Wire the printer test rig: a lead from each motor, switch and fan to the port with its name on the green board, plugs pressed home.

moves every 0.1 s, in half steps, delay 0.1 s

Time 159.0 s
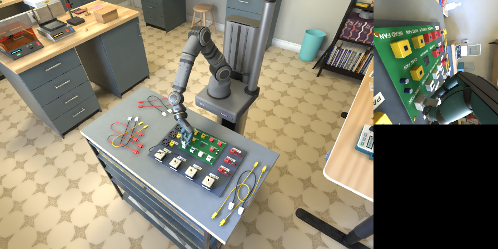C547 R487716418468581452580496440005t514527604i513551605m506538553e510627506

Rt503520493i503481493
Rt503518494i503483494
R499500498t503517494i503484494
Rt503516495i502485495
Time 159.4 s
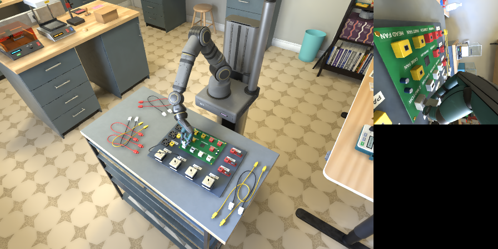C547 R487716418467581452580497440005t514527604i513551605m506538553e510627506

R499498498t503515495
Ri502486495
R500494500i502487495
R500490500t501510497i501491497m500500499
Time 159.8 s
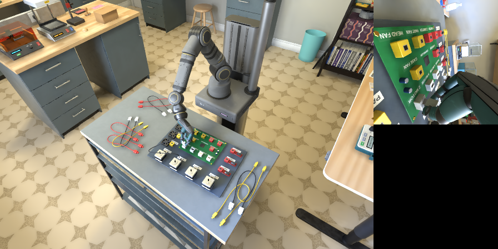C547 R487716418467581452580497440006t515526604i513551605m506538553e510627506

R500486500t500506498i501495498
R500484500m500500501
R499484498
R497486500t499506499
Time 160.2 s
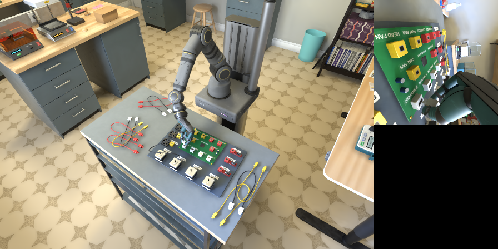C547 R487714418467581452580497440006t515526604i513552605m506538552e511626506

hold
R498496501
hold
hold
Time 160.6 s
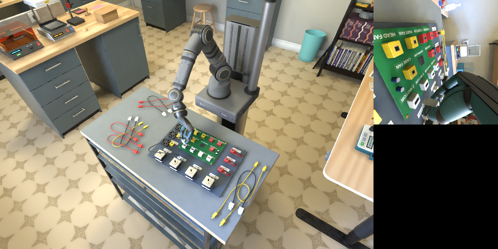C547 R487712418467581452580497440007t515526605i513552605m506538554e512626507

R500502500498496504500
R500506500498490507500
R501510502496484511500
R500512503496482514500
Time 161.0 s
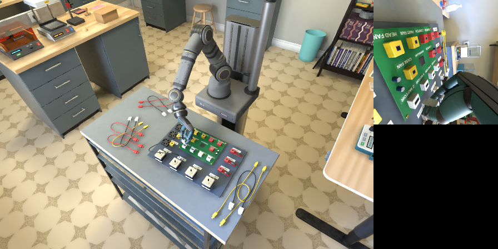C547 R487713418467580450581498442007t514526605i513552605m506538554e512626507

R500512503496486511500
R500512503498492507500
R500512500
R500510500
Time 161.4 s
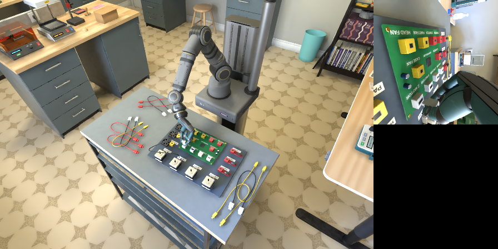C547 R487715418466577446586502450007t514526605i513552605m506538554e510627506

R500506500t499507498m500499501
R500504500
hold
hold
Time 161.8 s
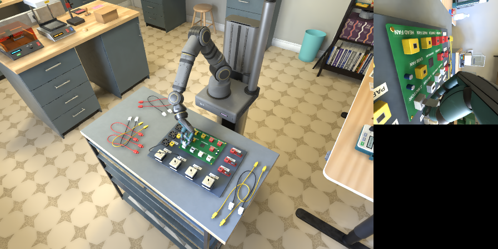C547 R487716418466577446586502450006t513526605i513553605m506537554e509627506

Ri501492498
Rt501508498i501491498m500501499
Rt501510497i501490497
Rt501513496i502487496
